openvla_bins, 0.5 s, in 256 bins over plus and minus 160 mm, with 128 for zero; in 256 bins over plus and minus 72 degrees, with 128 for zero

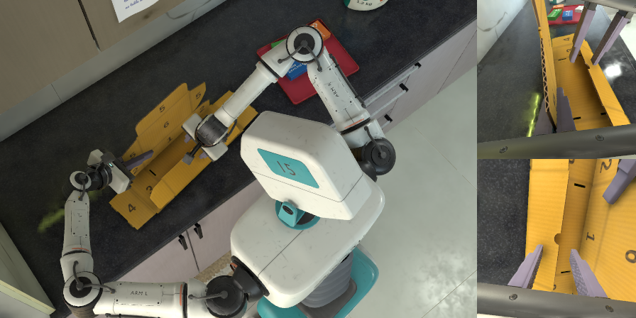R -123 -36 1711, -23 15 96, -67 -74 -5, 51. L -259 -17 1684, 56 -33 76, 72 64 -26, 3. Base. Camera 1619, 0 -39 -92

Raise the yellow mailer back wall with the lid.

142 131 108 127 127 126 22 128 128 128 128 128 128 0 128 128 128
